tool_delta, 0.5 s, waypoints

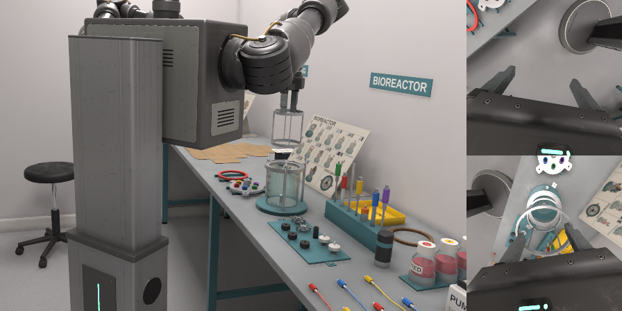R 199 201 1501, 0 100 0, 48 0 88, 78. L -196 228 1507, 0 100 0, -43 0 -90, 110. Base. Camera 552, 1 24 97, 100 -5 0

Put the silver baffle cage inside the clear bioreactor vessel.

R500500556500500475501 L500500500499501500500 B500500500
